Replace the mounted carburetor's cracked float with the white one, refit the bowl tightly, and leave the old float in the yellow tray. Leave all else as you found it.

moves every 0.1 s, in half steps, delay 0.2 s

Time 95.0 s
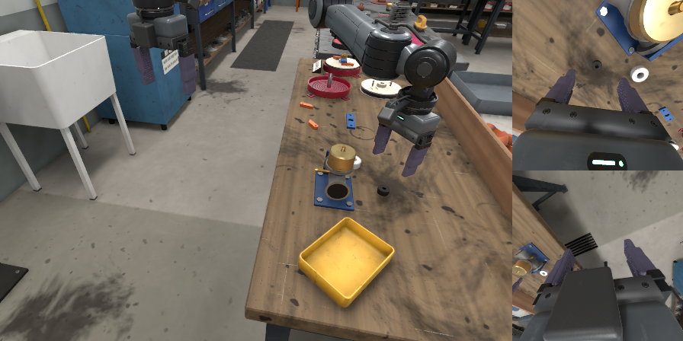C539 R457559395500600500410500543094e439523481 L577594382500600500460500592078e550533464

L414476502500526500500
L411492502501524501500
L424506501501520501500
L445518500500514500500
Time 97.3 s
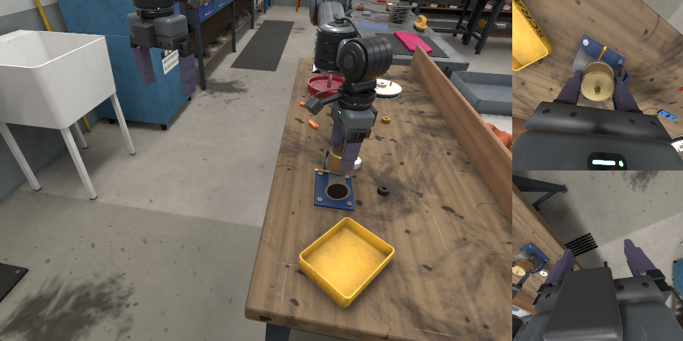C539 R457559395500600500410500543094e439523481 L549594383500600500489500599056e550533470

L503442497
L514450489500498500500
L529466475500494500500
L551482455501490501500
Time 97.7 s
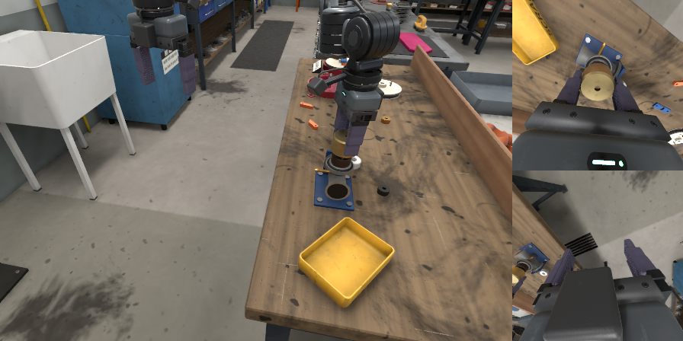C539 R457559395500600500410500543094e439523481 L551583381501600500488500599056e557533468

L569498439500488500500
L575516434500486500500
L575534437500484500500
L566556442499484499500
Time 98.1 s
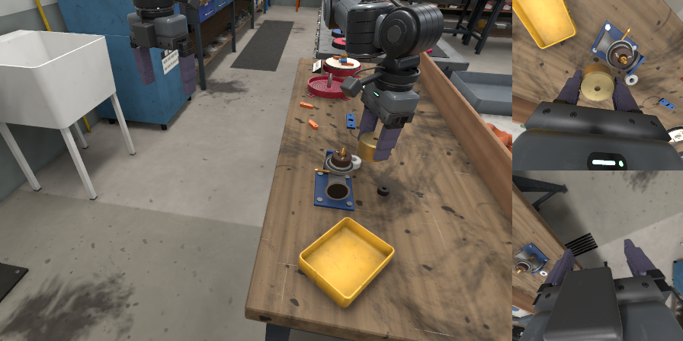C539 R458559395500600500410500543094e439523481 L562581371500600500481500598056e557532460

L555576453499484499500
L538592470499486499500
L523598481499490499500
L510590490499494499500
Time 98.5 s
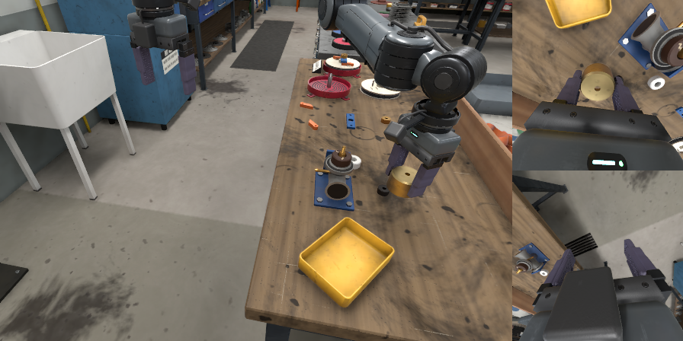C539 R457559395500600500410500543094e439523481 L576598359499600501468499595056e550529441

L504572496
L501550499
L500530500
L500512500
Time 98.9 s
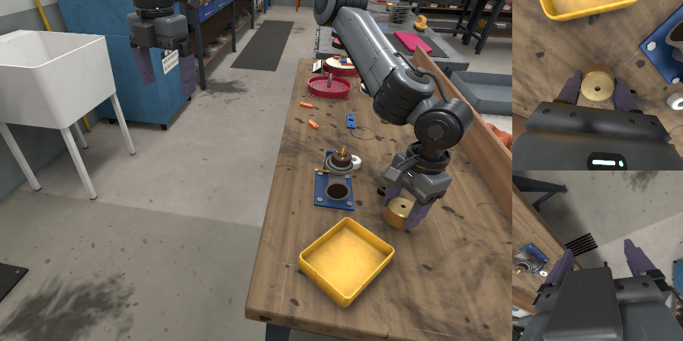C539 R457559395500600500410500543094e439523481 L578613358500600501465499594056e547526435

hold
hold
L500500500
L500502500500500500512
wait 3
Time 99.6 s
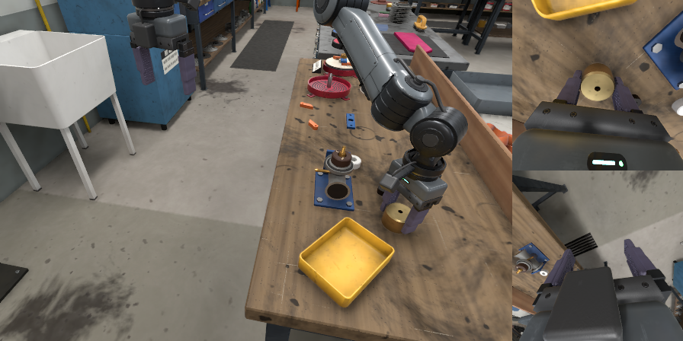C539 R457559395500600500410500543094e439523481 L578616358500600500465500594056e547526433

L500500500
hold
L500496500
L500484500
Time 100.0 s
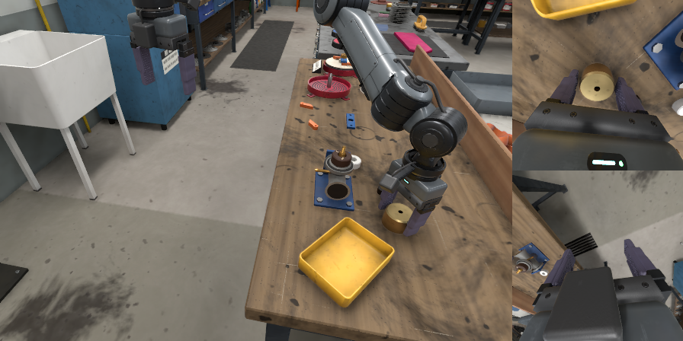C539 R457559395500600500410500543094e439523481 L578616358500600500465500594068e547526433

L500470500
L500446500
L499424501
L491410508500504500500
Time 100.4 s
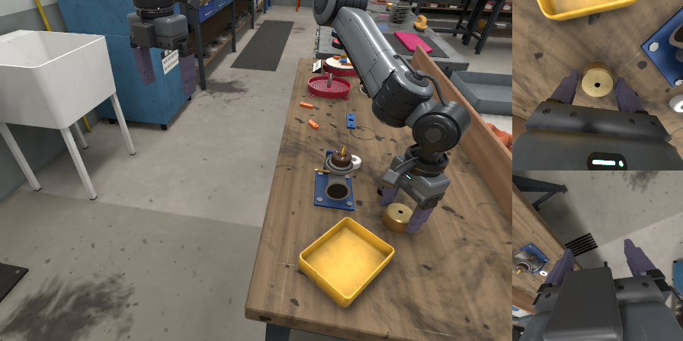C539 R457559395500600500410500543094e439523481 L578611358500600500465500594068e547527436

L480406516500508500500
L464416532501512501500
L449430545501516501500
L434454558501518499500
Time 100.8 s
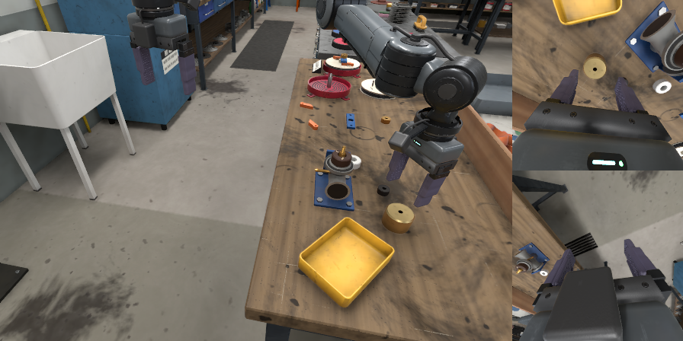C539 R457559395500600500410500543094e439523481 L576593360500600499468501595068e551529443

L425476566501518499500e514512575
L423492567501518501500
L429500562501516501500
L447512545501510501500
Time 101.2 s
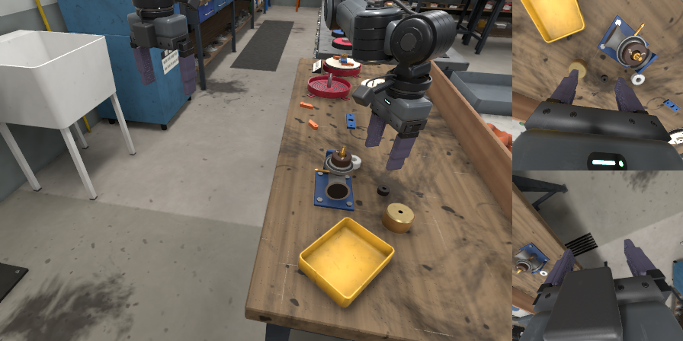C539 R457559395500600500410500543094e439523481 L560582373501600499482501598068e557533462

L465524530501506501500
L483542517
L496554504500500500500
L499548499
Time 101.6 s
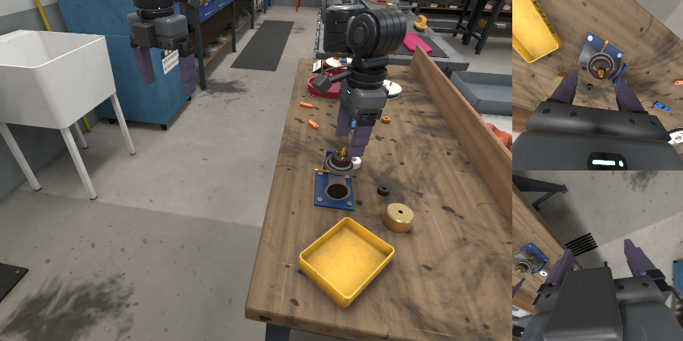C539 R457559395500600500410500543094e439523481 L550585382500600500489500599068e556533469

L500534500
L501518501
hold
hold
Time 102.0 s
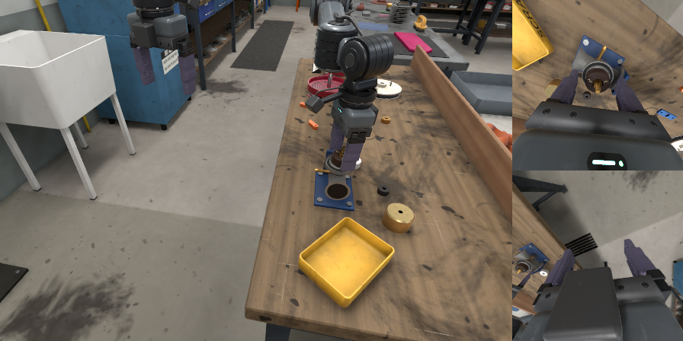C539 R457559395500600500410500543094e439523481 L549595383500600500489500599068e549533470

L500500500500500500469
L500500500
hold
hold
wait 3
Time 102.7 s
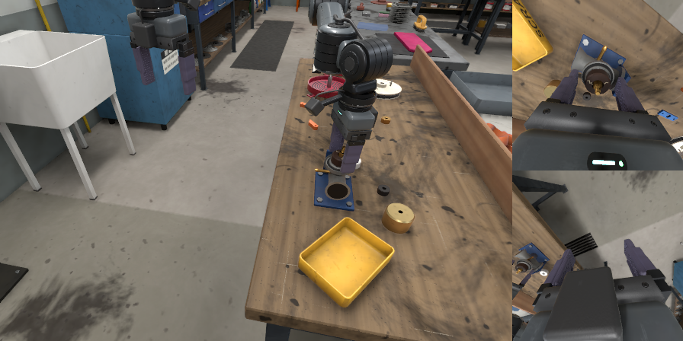C539 R457559395500600500410500543094e439523481 L549595383500600500489500599068e549533470

hold
hold
hold
L500498500
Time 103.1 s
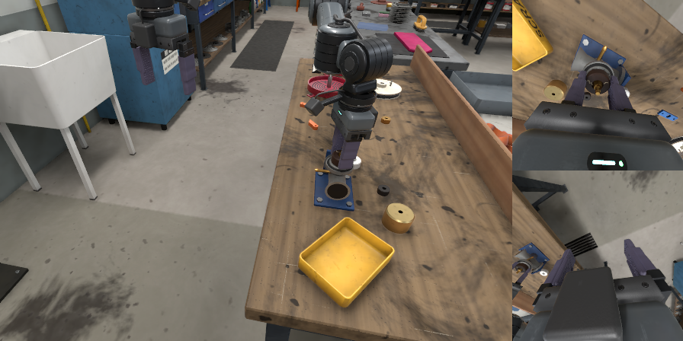C539 R457559395500600500410500543094e439523481 L549595383500600500489500599041e549533470

L500488500
L500476500
L501460501
L501446499
L500450489
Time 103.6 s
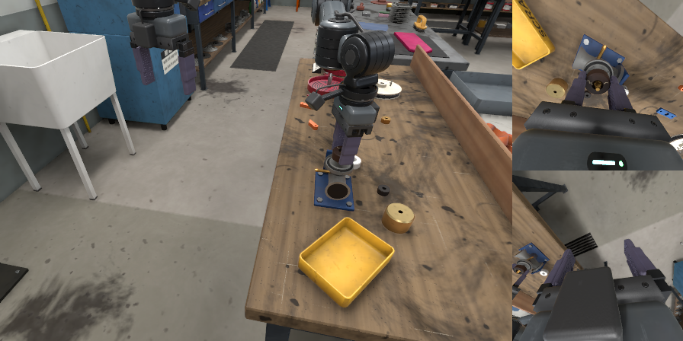C539 R457559395500600500410500543094e439523481 L549590383500600500489500599041e553533470

L496462473
L493478446
L495490422500502500500
L494498406500512500500
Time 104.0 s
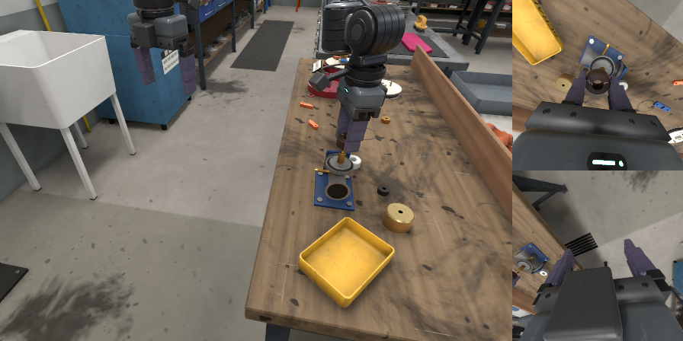C539 R458559396500600500410500543094e439523481 L549582376500600500489500599041e557533463

L491506401500522500500
L491514401499526501500
L491522404497528500500
L492538411499528499500
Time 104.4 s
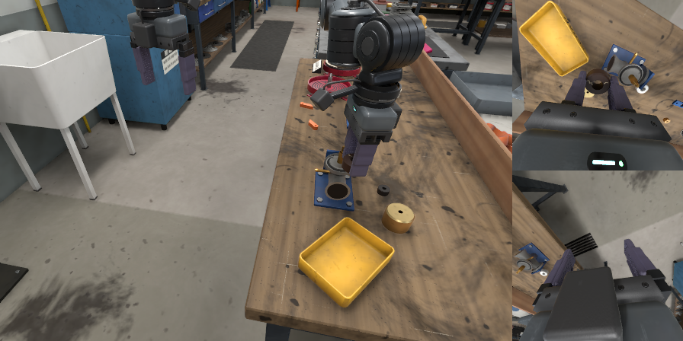C539 R457559395500600500410500543094e439523481 L547583355500600501503499600041e549529443

L494552418499528499500
L494562442497524500500
L497568467499518501500
L499558490
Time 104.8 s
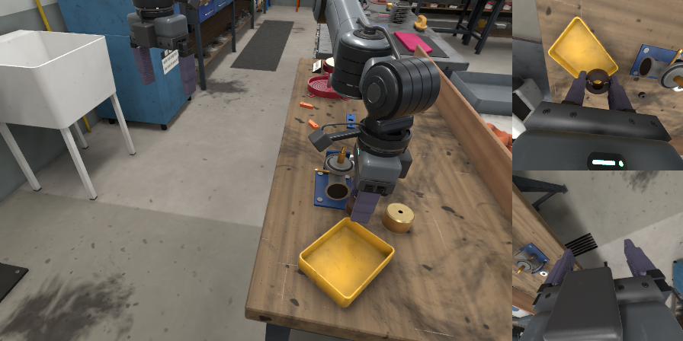C539 R457559395500600500410500543094e439523481 L546591338500600501521499598041e544523428

L500538497
L500520500
hold
L500500500
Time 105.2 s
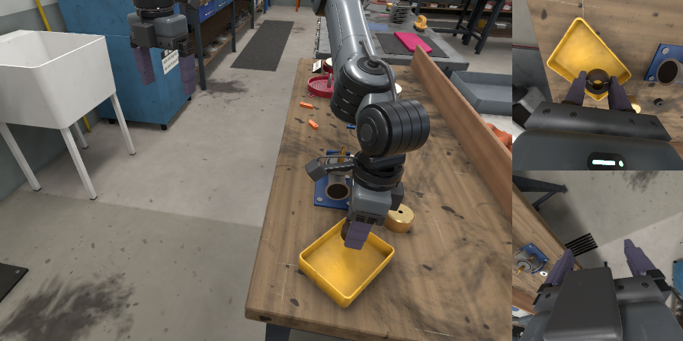C539 R457559395500600500410500543094e439523481 L545602336500600500527500596041e542518421

hold
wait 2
R500504500 L500504500
R500518500e500518500 L500518500e503520503
R500534500e500536500 L500534500e501540504
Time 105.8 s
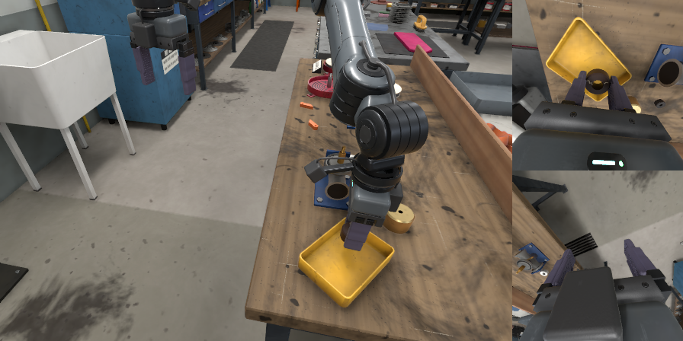C539 R457560395500600500410500543094e440523481 L545603336500600500527500596041e542518421

R501544501e500544500 L501546501e500546503
R500546500e501542501 L500548500e500542500
R500544500e500542500 L501544499e500540500
R500534500e499540499 L500532500e498544504
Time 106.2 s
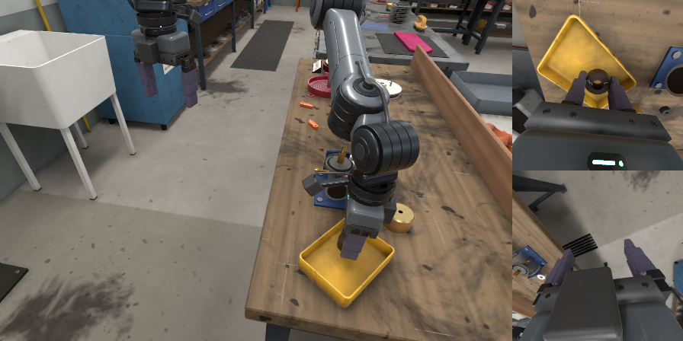C539 R457569395500600500410500543094e440532481 L546612336500600500527500596041e542527421

R499518499e499524499 L500516500500502500500e500528506
hold
hold
L500502500
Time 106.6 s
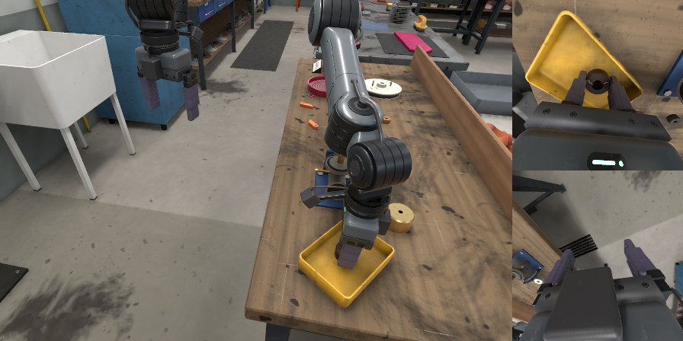C539 R457573395500600500410500543094e439537481 L546616336500600500528500596041e542533421

hold
L500500500500500500513
L500500500
hold
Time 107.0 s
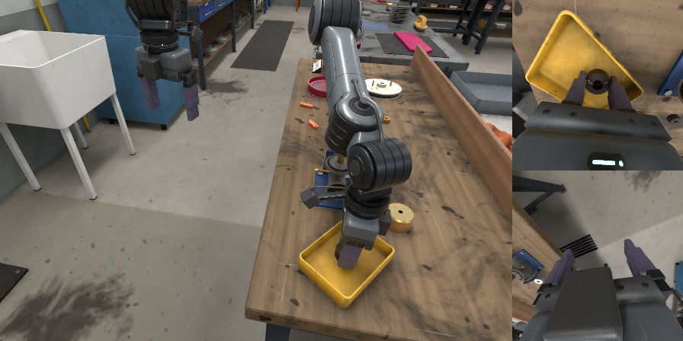C539 R457574395500600500410500543094e440537481 L546617336500600500528500596041e542533421

hold
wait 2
R500498500 L500498500
R500486500e500488500 L500488500e499488501
R500470500e500470500 L500472500e499470501
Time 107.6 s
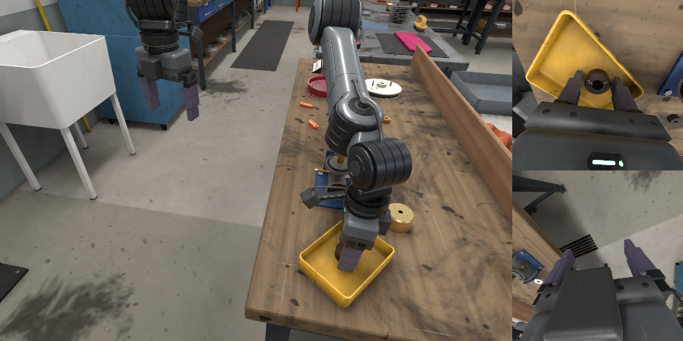C539 R457574395500600500410500543094e440537481 L546617336500600500528500596054e542533421

R500458500e500458500 L499458499e499460501
R500454500e499458499 L500452500e500460503
R500454500e499458499 L501454501e500462503
R500462500e500460500 L500462500e500460500
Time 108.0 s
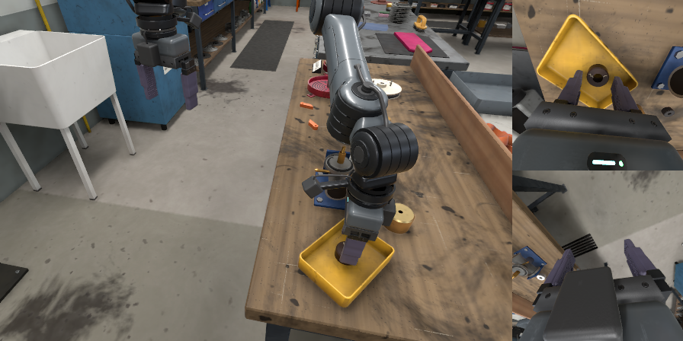C539 R457565395500600500410500543094e439529481 L545608336500600500528500596054e542525421

R500478500e503466503 L500478500e499462496
hold
hold
hold
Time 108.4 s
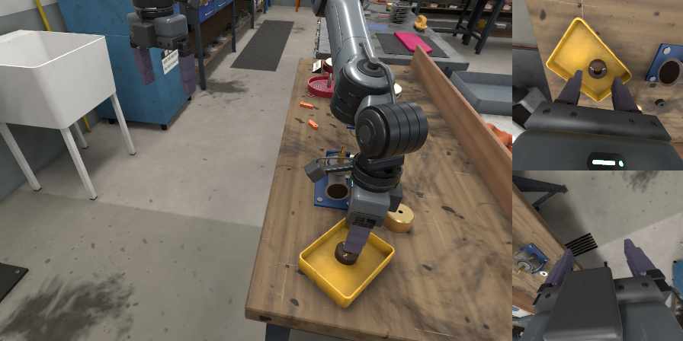C539 R457559395500600500410500543094e439523481 L545602336500600500528500596054e542519421

hold
hold
hold
Le487494493
Le476488487
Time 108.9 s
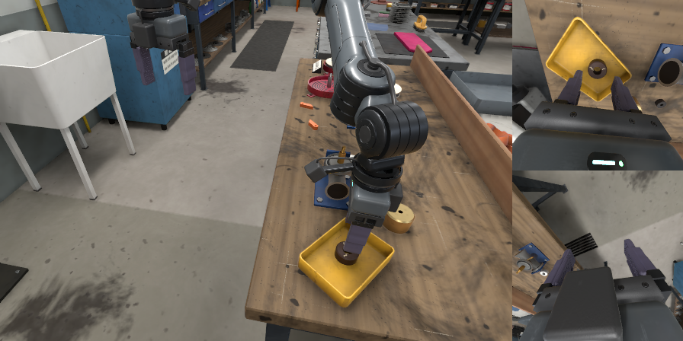C539 R457559395500600500410500543094e439523481 L546603336500600500528500596054e542519421

L497498497e475484482
Le478482480
Le478478477
Le479476475
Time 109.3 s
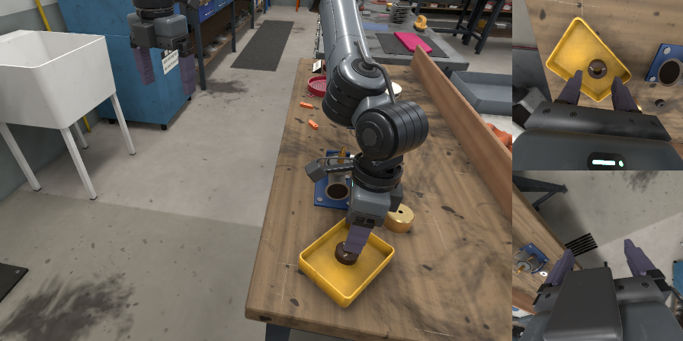C539 R457559395500600500410500543094e439523481 L545603336500600500528500596054e537515417

L500500500e481472474
Le484470474
Le488470473
Le491470473
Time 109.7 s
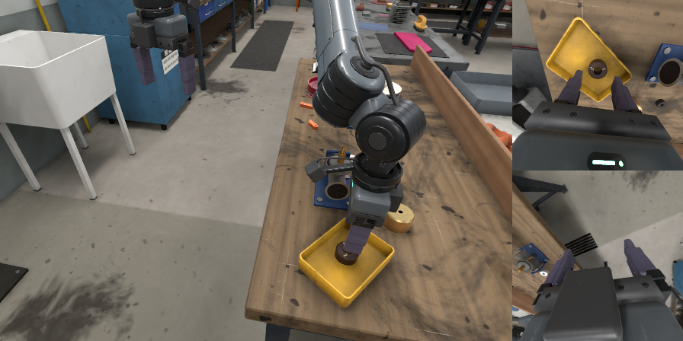C539 R457559395500600500410500543094e439523481 L546603336500600500528500596054e534511413

Le494470473
Le498470474
Le501470475
Le503472477
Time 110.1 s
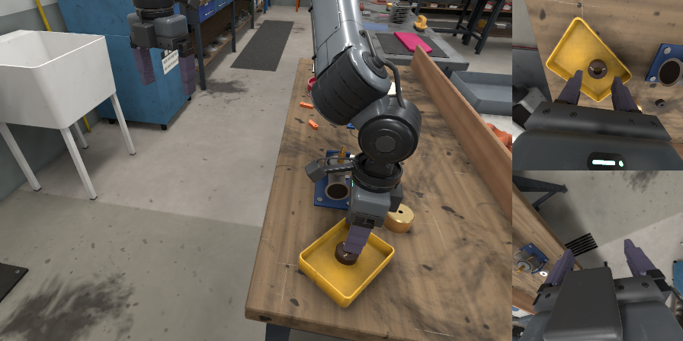C539 R457559395500600500410500543094e439523481 L546603336500600500528500596054e532505407

Le506474480
Le508476482
Le509478483
L501500501500498500500e509478483
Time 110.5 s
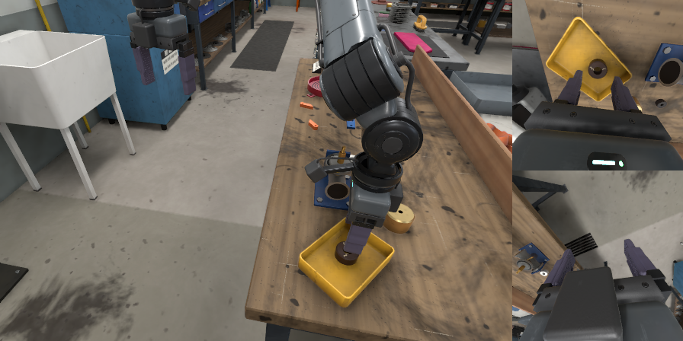C539 R457559395500600500410500543094e439523481 L546603336500600500528500596054e533499402

Le509480486
L500498500500500500500e509484489
Le507486490
hold
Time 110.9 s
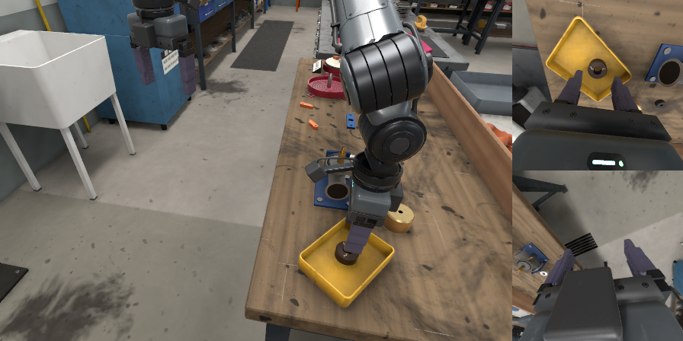C539 R457559395500600500410500543094e439523481 L546603336500600500527500596054e535494398

L501500499e502488490
L500498500500500500510e496484490
L500486500e478482494
L499470501e459480498
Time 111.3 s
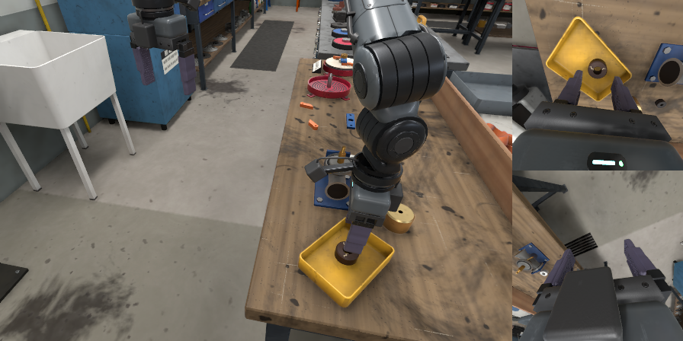C539 R457560395500600500410500543094e439523481 L546602336500600500527500596054e535491396

L499446501
L501428507500498500500
L506426527500490500500
L514434550501476499500
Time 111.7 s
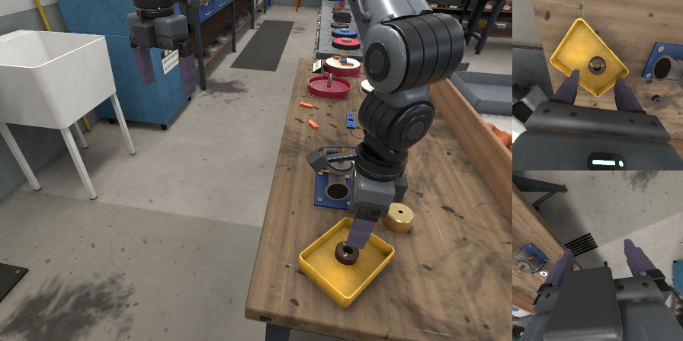C539 R457559395500600500410500543094e439523481 L546593336500600500527500596064e523485396

L522454573501450499500
L526472588500426500500
L530488598501414501500e454472516
L530498598501412501500e469470508
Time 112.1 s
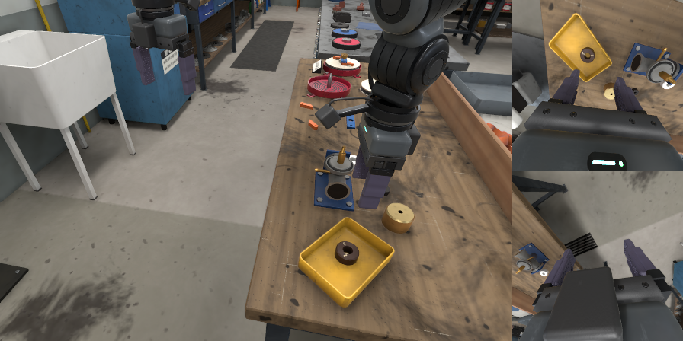C539 R457559395500600500410500543094e439523481 L549581349500600499499501600064e506479401

L532502597501414499500e473478509
L532502600501414499500
L530500598501414501500
L529500597501414501500
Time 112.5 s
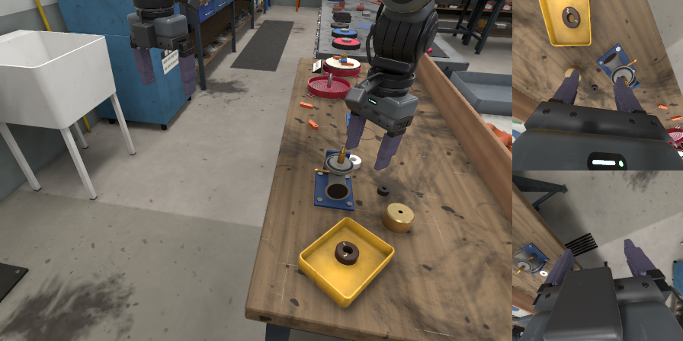C539 R457559395500600500410500543094e439523481 L556580371500600499437501578064e500474403

L529504597501416499500
L530512596501424499500
L528528590500454500500
L525548578
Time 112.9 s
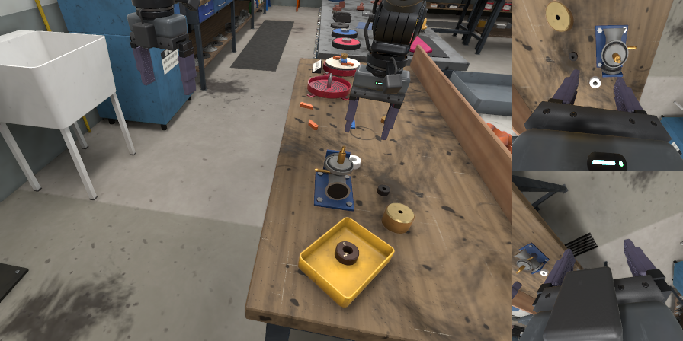C539 R457559395500600500410500543094e439523481 L562580392500600499403500524064e500474403

L517572558
L510588534
L505590514
L501582504
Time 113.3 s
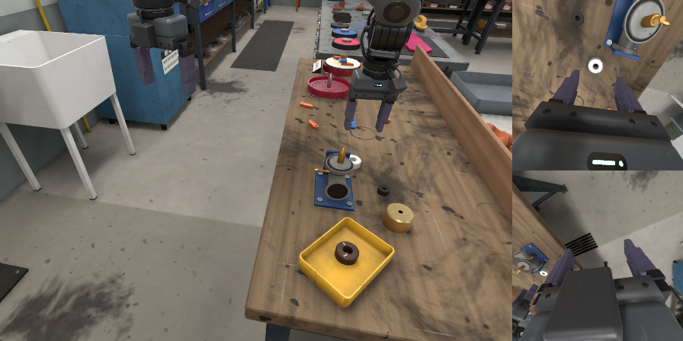C539 R457559395500600500410500543094e439523481 L567591407500600499401500511064e502483405

L500560500
L499538499
L500518500
L500504500
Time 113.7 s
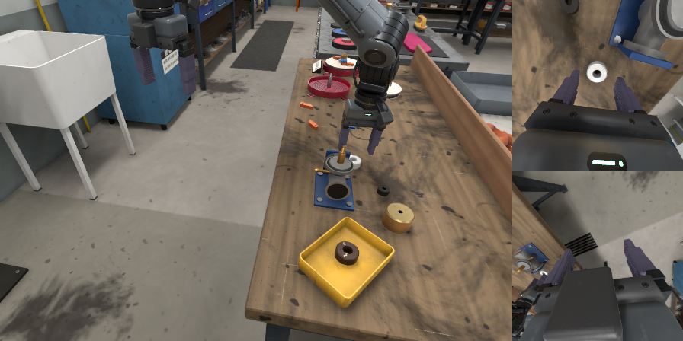C539 R457559395500600500410500543094e439523481 L567608409500600499401500511064e507493409

hold
hold
L500516500
L501530501
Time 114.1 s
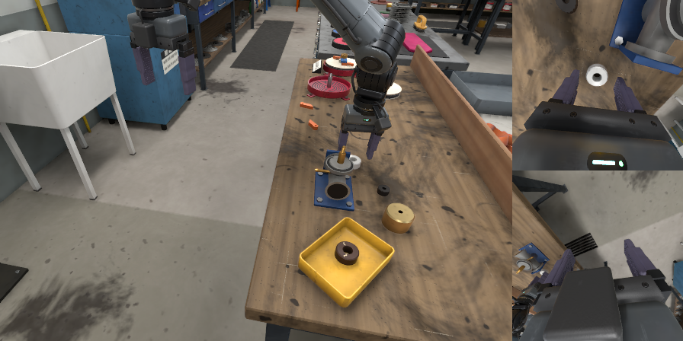C539 R457559395500600500410500543094e439523481 L567610409500600499401500511064e507494409

L503534503
L501528501
L500516500
hold
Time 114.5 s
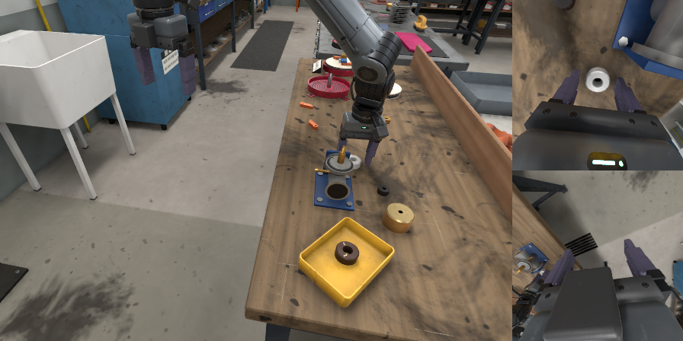C539 R457559395500600500410500543094e439523481 L567617409500600499401500511064e510498411

hold
hold
L500500500501500501473
hold
hold
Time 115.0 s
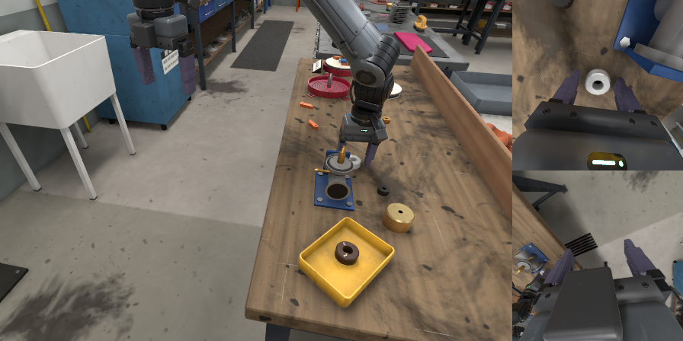C539 R457559395500600500410500543094e439523481 L567618409500600500401500511064e510498411

hold
hold
hold
hold
